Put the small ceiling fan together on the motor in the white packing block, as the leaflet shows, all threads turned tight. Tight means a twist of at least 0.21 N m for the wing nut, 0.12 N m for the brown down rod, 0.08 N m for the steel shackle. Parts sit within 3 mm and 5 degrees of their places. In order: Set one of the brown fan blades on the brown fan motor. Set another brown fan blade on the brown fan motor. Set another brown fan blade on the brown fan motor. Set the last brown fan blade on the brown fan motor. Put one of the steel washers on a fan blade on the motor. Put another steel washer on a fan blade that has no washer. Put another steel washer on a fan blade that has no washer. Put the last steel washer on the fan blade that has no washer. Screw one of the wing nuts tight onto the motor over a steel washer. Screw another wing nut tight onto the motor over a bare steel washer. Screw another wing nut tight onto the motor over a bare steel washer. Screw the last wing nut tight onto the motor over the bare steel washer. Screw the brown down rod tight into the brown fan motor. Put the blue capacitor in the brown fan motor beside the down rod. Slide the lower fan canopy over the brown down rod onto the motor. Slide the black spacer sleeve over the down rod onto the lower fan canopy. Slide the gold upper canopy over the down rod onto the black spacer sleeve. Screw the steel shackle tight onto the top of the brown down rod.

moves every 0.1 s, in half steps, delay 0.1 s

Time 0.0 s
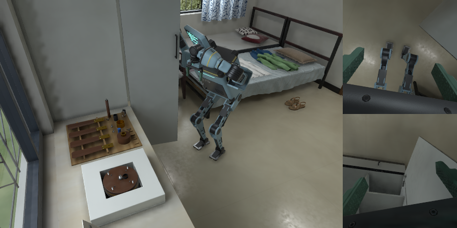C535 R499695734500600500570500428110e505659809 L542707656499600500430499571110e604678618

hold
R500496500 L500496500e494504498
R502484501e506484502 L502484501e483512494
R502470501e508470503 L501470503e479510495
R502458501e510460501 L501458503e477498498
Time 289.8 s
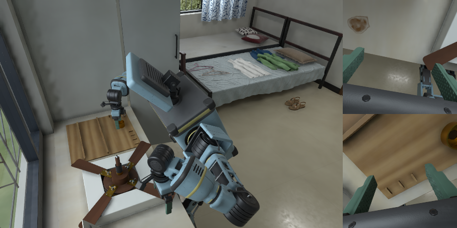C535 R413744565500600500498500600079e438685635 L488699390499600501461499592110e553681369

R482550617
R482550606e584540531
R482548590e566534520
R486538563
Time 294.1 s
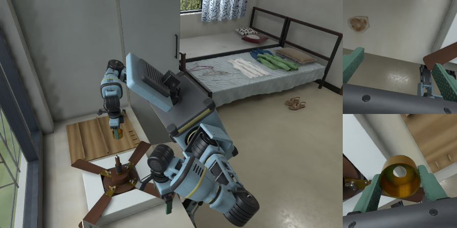C535 R422724513501600500495500600057e413660592 L488699390499600500461499592110e553681369

R518442383e500462383
R520444384498498502500e509466386
R520446384e517470387
R520454384e524478386
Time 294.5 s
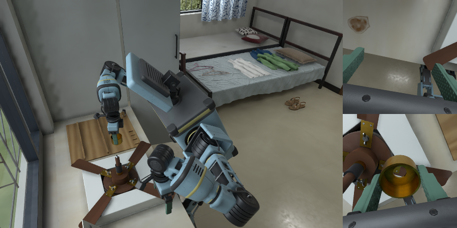C535 R427711487500600500494500600057e413651566 L488699390499600500461499592110e553681369

R520468386500498500500e527490389
R517492401e527500405
R511508427
R504514458
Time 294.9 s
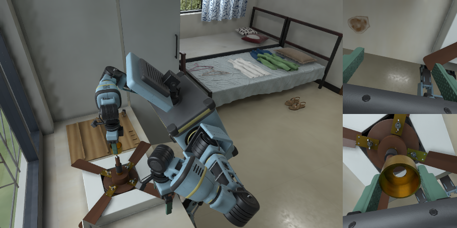C535 R431706464501600501493499600057e418649542 L488699390499600501461499592110e553680369

R500512484
R498508498
hold
hold
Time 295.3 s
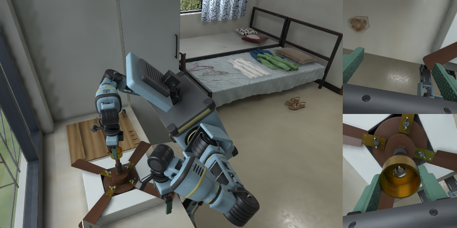C535 R431708461501600500493500600057e419651537 L488699390499600501461499592110e553680369

hold
R500502500
R502508502
R502512502
R500510502
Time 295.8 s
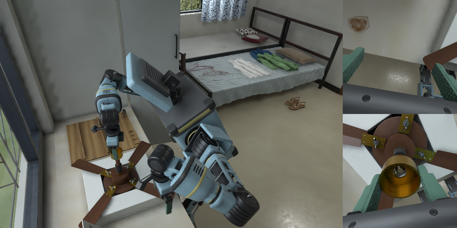C535 R431710461501600500493500600057e419651537 L488699390499600501461499592110e553680369

R500510502
R500512500
R500512500
R500510500
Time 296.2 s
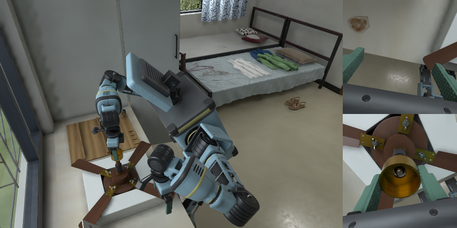C535 R431712461501600500493500600057e418652537 L488699390499600501461499592110e553680369

R500510500
R500510500
R500508500
R500506500
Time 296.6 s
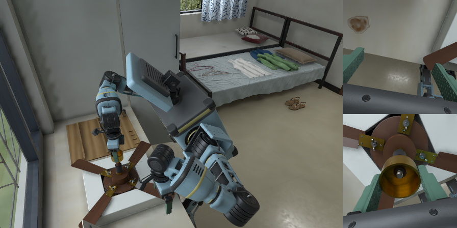C535 R431714461501600500493500600057e418653537 L488699390499600501461499592110e553680369

R500502500
hold
hold
R500516500
R500534500e497510495
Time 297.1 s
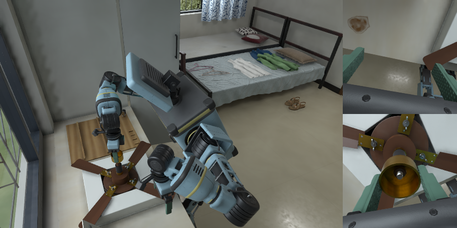C535 R431715461501600500493500600057e418654537 L488699390499600501461499592110e553680369

R500538500500498500500e496510497
R500532500
R500526500
R500520500
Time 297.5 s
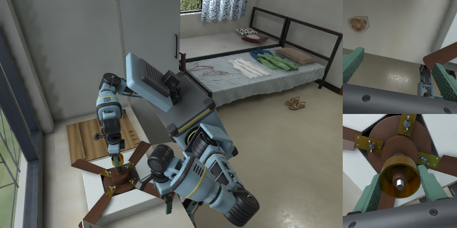C535 R431722461500600500492500600057e417656536 L488699390499600501461499592110e553681369

R500516500
R500512500
hold
hold
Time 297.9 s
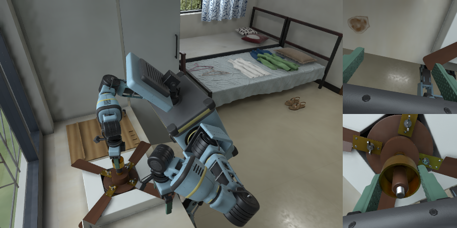C535 R431725461500600500492500600057e416658536 L488699390499600501461499592110e553680369

hold
R500500500500500500500
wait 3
R500500500500500500517
hold
hold
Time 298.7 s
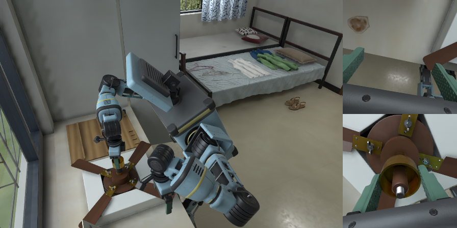C535 R431725461501600500492500600065e416658536 L488699390499600501461499592110e553681369

hold
R500496500
R500482500
R499460506
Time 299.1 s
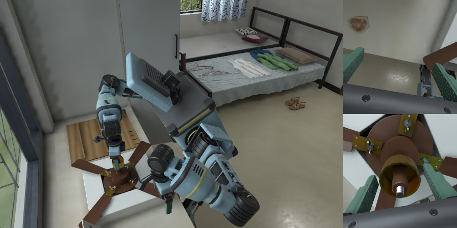C535 R431724461501600500492500600074e416658536 L488699390499600501461499592110e553681369

R497428520500502500500
R494416542e505456545
R491430571500504500500e497460572
R489460597502504500497e487476595
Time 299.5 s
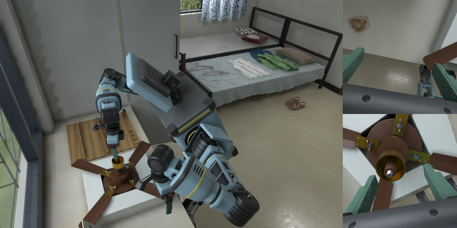C535 R430709468500600499493501600074e417651542 L488699390499600501461499592110e553681369

R484494615500504500500e483492613
R483520625500506500497e483508621
R483534627502506498500e489520626
R485540627502506498497e497530625
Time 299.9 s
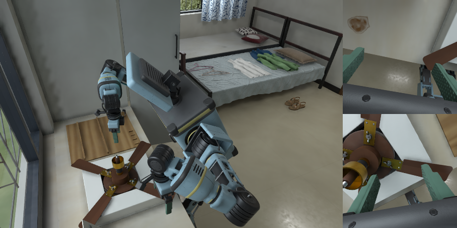C535 R427709493500600499497501600068e414649566 L488699390499600501461499592110e553680369

R485540625502506500500e505536626
R483540625502506500497e515542628
R481542625e525552625
R477542622500504498496e539558625
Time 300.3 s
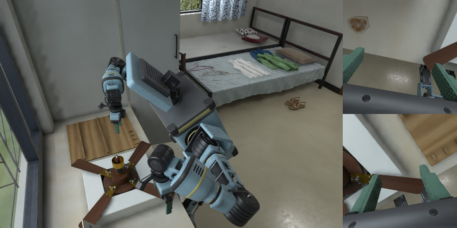C535 R423718521500600500502500600062e415657594 L488699390499600501461499592110e553680369

R469540621500506500500e552566621
R463538620502506500497e562568613
R465538620502506500500e573572604
R473538621500506500497e586576596
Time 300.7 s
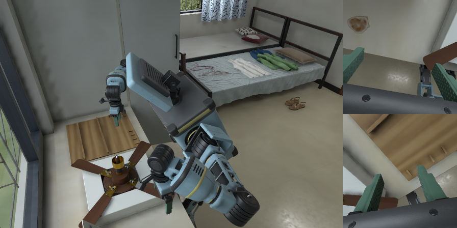C535 R416727547500600500506500600055e426671621 L488699390499600501461499592110e553681369

R485538623500504500500e598576586
R493538624502504500500e606576575
R499538623502506500500e612578560
R501540624500506500500e613566544
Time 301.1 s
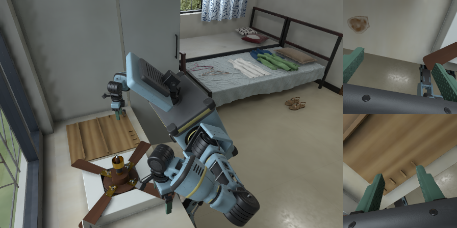C535 R414735575500600500510500600052e447688640 L488699390499600501461499592110e553680369

R495540625500506500500
R489538626502506500500
R483538625502506502500e579530510
R481540621e562526503
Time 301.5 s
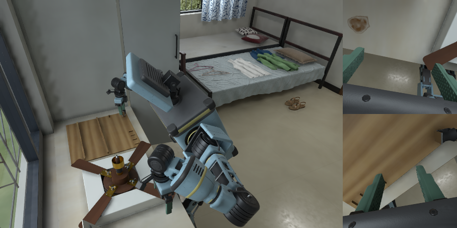C535 R413744602500600500514500599052e471700648 L488699390499600501461499592110e553681369

R481542608500504500500e544520501
R485538587500504500500
R488528553
R494518525502502500500
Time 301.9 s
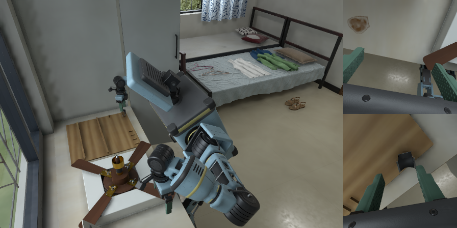C535 R411753624500600499517501599052e482704649 L488699391499600501461499592110e553680369

R497508510
hold
hold
R498506498502500500497
R498514498500498500495
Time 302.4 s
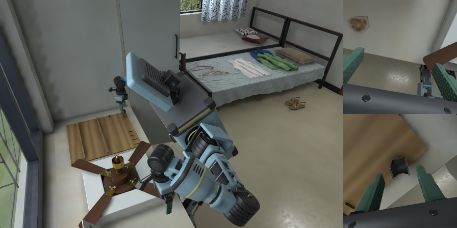C535 R410754626500600500518500598052e483704649 L488699390499600501461499592110e553680369

R500526500
R502536500500498502500
R502536500e502508498
R500530498500498500500e498510498
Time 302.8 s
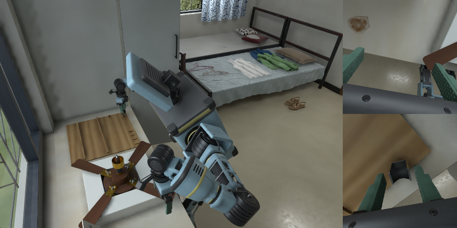C535 R410760625500600500516500599047e483704649 L488699390499600501461499592110e553680369

R498520500e498504500
R500510500
R502504500
hold
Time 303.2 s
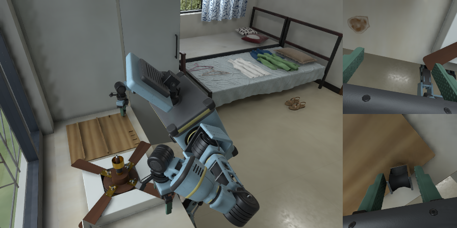C535 R410765625500600500515500599047e483705649 L488700390499600501461499592110e553681369

R498500500500500500473
hold
R500500500
hold
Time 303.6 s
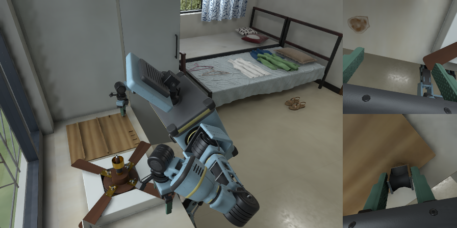C535 R410764625500600500515500599031e483705649 L488699390499600501461499592110e553681369

hold
hold
R502492490
R506480475
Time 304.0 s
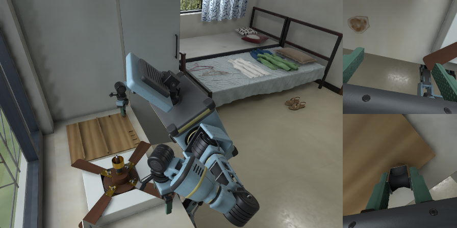C535 R410764625500600500515500599031e483705649 L488699390499600501461499592110e553681369

R508466447
R513456417e472494498
R514452395e456490497
R516452383500498500500e438482495
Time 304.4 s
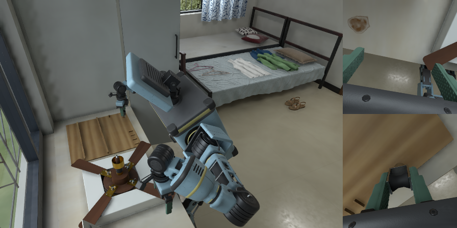C535 R412756611499600500515500599031e480704649 L488699390499600500461499592110e553680369

R515454379e419470490
R509452378e402458481
R500454379500500498500e385448468
R496454378
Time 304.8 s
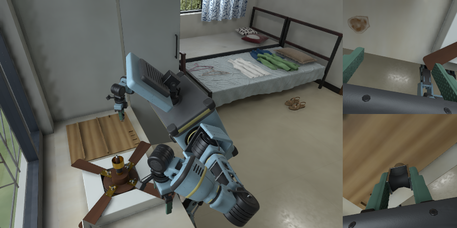C535 R414746584499600500514500599031e463697647 L488699390499600500461499592110e553681369

R499454376500498500500
R505456375
R515456377
R526456381e411426405
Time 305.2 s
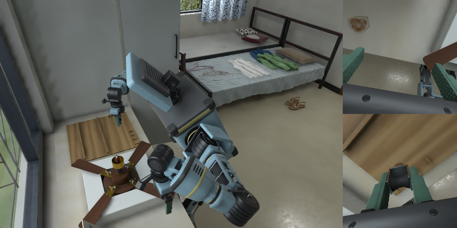C535 R415736557500600501513499599031e437683634 L488699390499600500461499592110e553680369

R533454380e421424393
R533454380e433428384
R527454379e444436374
R521452378e459438372
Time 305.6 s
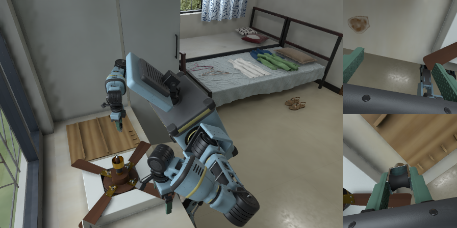C535 R422727531500600501513499599031e419667611 L488699390499600500461499592110e553680369

R517452375498498500500
R515454375
R515454375e493460372
R515454375500500502500e505462375
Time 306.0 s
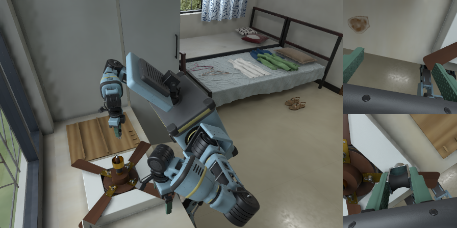C535 R426716504500600501512499599031e412656583 L488699390499600500461499592110e553680369

R515454375e513470377
R515454379e520480382
R514456383e529482389
R515462391498498500500e532490398
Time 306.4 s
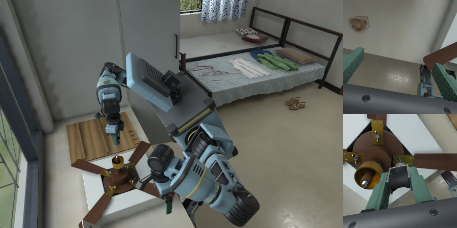C535 R429706477500600501512499599031e415649555 L488699390499600501461499592110e553680369

R511478417e526498423
R506496448e517502452
R501504478
R499506494
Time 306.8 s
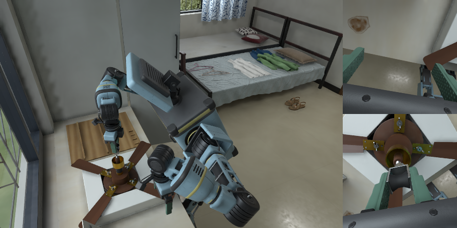C535 R431702461500600501511499599031e421648538 L488699390499600501461499592110e553680369

R498506500
hold
hold
hold
R500500502
